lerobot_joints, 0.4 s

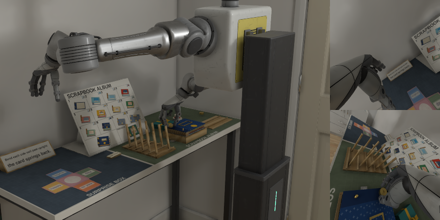R joints 15 56 -51 117 42 -43 4, 488 -230 73, 0 -1 -100, 61 80 -1, 23, tips 16 32 134, 26 72 136, 7 72 136, -11 44 71. L joints 26 87 -36 126 51 -58 57, 574 419 339, 0 0 -100, -100 0 0, 104, tips 9 10 133, 25 -112 135, 6 -113 135, -11 -113 131. Torso joints 888. Base. Camera -759 1418 766, 59 -76 -29, -79 -62 0
{"right_j1.pos": 15.0, "right_j2.pos": 55.8, "right_j3.pos": -50.9, "right_j4.pos": 116.9, "right_j5.pos": 42.4, "right_j6.pos": -43.2, "right_j7.pos": 3.6, "right_grip.pos": 23, "right_thumb_x.pos": 15.5, "right_thumb_y.pos": 32.3, "right_thumb_z.pos": 134.3, "right_index_x.pos": 26.0, "right_index_y.pos": 71.7, "right_index_z.pos": 135.6, "right_middle_x.pos": 7.0, "right_middle_y.pos": 72.2, "right_middle_z.pos": 135.5, "right_ring_x.pos": -10.7, "right_ring_y.pos": 43.5, "right_ring_z.pos": 71.0, "left_j1.pos": 26.2, "left_j2.pos": 86.7, "left_j3.pos": -36.4, "left_j4.pos": 126.3, "left_j5.pos": 51.1, "left_j6.pos": -57.9, "left_j7.pos": 56.9, "left_grip.pos": 100, "left_thumb_x.pos": 8.8, "left_thumb_y.pos": 9.9, "left_thumb_z.pos": 133.1, "left_index_x.pos": 24.9, "left_index_y.pos": -112.5, "left_index_z.pos": 134.8, "left_middle_x.pos": 6.5, "left_middle_y.pos": -112.6, "left_middle_z.pos": 135.3, "left_ring_x.pos": -11.4, "left_ring_y.pos": -113.1, "left_ring_z.pos": 131.3, "t1.pos": 887.9, "forward.pos": 0.0, "left.pos": 0.0, "turn_left.pos": 0.0}

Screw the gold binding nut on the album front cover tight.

{"right_j1.pos": 14.4, "right_j2.pos": 55.4, "right_j3.pos": -50.6, "right_j4.pos": 116.2, "right_j5.pos": 41.9, "right_j6.pos": -42.7, "right_j7.pos": 4.7, "right_grip.pos": 2, "right_thumb_x.pos": 17.2, "right_thumb_y.pos": 51.4, "right_thumb_z.pos": 127.7, "right_index_x.pos": 24.6, "right_index_y.pos": 60.6, "right_index_z.pos": 132.5, "right_middle_x.pos": 6.0, "right_middle_y.pos": 61.1, "right_middle_z.pos": 131.3, "right_ring_x.pos": -10.7, "right_ring_y.pos": 43.5, "right_ring_z.pos": 68.5, "left_j1.pos": 26.2, "left_j2.pos": 86.7, "left_j3.pos": -36.3, "left_j4.pos": 126.3, "left_j5.pos": 51.2, "left_j6.pos": -57.9, "left_j7.pos": 56.9, "left_grip.pos": 100, "left_thumb_x.pos": 8.8, "left_thumb_y.pos": 9.9, "left_thumb_z.pos": 133.1, "left_index_x.pos": 24.9, "left_index_y.pos": -112.5, "left_index_z.pos": 134.8, "left_middle_x.pos": 6.5, "left_middle_y.pos": -112.6, "left_middle_z.pos": 135.3, "left_ring_x.pos": -11.4, "left_ring_y.pos": -113.1, "left_ring_z.pos": 131.3, "t1.pos": 887.5, "forward.pos": -0.1, "left.pos": 0.0, "turn_left.pos": 0.0}
